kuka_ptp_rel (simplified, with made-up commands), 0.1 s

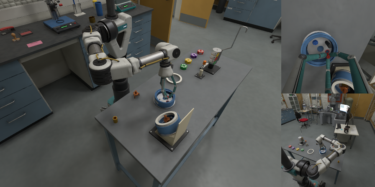R joints 96 35 -90 106 -106 92 -88, 546 -88 67, 29 -11 -95, 89 -34 31, 10, tips 0 -12 199, 10 5 199, -9 5 199. Torso joints 315. Base. Camera 855 -701 767, -46 53 -71, 76 65 0

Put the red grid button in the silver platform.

PTP_REL {A1 -0.26, A2 -0.13, A3 -0.19, A4 -0.14, A5 -0.30, A6 -0.25, A7 0.07}
GRIP(0.0)
